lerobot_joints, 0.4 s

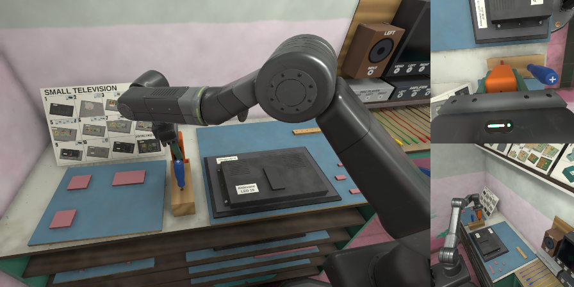R joints -55 61 41 -7 87 146, 508 492 163, 0 -21 -98, -100 -1 0, 42. Torso joints 474. Base. Camera -12 459 637, 74 -12 -66, -16 -99 0
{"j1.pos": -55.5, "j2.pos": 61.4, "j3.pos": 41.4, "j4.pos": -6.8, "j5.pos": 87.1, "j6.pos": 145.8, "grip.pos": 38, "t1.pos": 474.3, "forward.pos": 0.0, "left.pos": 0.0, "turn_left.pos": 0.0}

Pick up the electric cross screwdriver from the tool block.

{"j1.pos": -55.5, "j2.pos": 60.6, "j3.pos": 40.7, "j4.pos": -7.0, "j5.pos": 88.4, "j6.pos": 145.7, "grip.pos": 29, "t1.pos": 474.4, "forward.pos": 0.0, "left.pos": 0.1, "turn_left.pos": 0.0}
